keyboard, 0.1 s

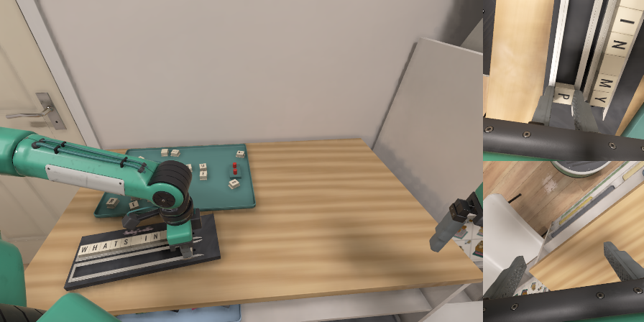R 361 325 187, 0 100 0, -91 0 42, 110. L -135 516 326, 0 100 0, -22 0 98, 27. Base. Head 25 38. Camera 556, 0 61 79, 100 0 0

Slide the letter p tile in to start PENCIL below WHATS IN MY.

L> z13
